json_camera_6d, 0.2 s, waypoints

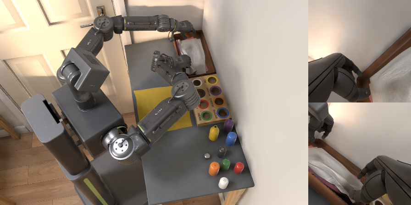R 157 -195 1560, 33 22 92, 87 -45 -20, 17, tips 13 19 105, 13 60 106, 5 36 62, -8 34 55, -18 33 50. L 191 -361 1661, 32 32 89, -91 38 19, 18, tips 13 -18 104, 13 -61 105, 5 -36 62, -9 -34 55, -18 -33 50. Base. Camera 1311, -6 -52 -85
{"right": {"position": [0.157, -0.195, 1.560], "rotation": [-0.369, -0.867, 0.334, 0.870, -0.449, -0.205], "gripper": 0.017, "thumb": [0.013, 0.019, 0.105], "index": [0.013, 0.060, 0.106], "middle": [0.005, 0.036, 0.062], "ring": [-0.008, 0.034, 0.055], "little": [-0.018, 0.033, 0.050]}, "left": {"position": [0.191, -0.361, 1.661], "rotation": [0.277, 0.867, -0.414, -0.905, 0.380, 0.190], "gripper": 0.018, "thumb": [0.013, -0.018, 0.104], "index": [0.013, -0.061, 0.105], "middle": [0.005, -0.036, 0.062], "ring": [-0.009, -0.034, 0.055], "little": [-0.018, -0.033, 0.050]}, "base": [0.000, 0.000, 0.000]}

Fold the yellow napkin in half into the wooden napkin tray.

{"right": {"position": [0.153, -0.194, 1.557], "rotation": [-0.370, -0.866, 0.336, 0.875, -0.446, -0.187], "gripper": 0.017, "thumb": [0.013, 0.019, 0.105], "index": [0.012, 0.060, 0.106], "middle": [0.005, 0.036, 0.063], "ring": [-0.008, 0.034, 0.055], "little": [-0.017, 0.033, 0.050]}, "left": {"position": [0.182, -0.359, 1.658], "rotation": [0.274, 0.869, -0.412, -0.911, 0.372, 0.178], "gripper": 0.018, "thumb": [0.013, -0.018, 0.104], "index": [0.013, -0.061, 0.105], "middle": [0.005, -0.036, 0.062], "ring": [-0.009, -0.033, 0.055], "little": [-0.018, -0.033, 0.049]}, "base": [0.000, 0.000, 0.000]}
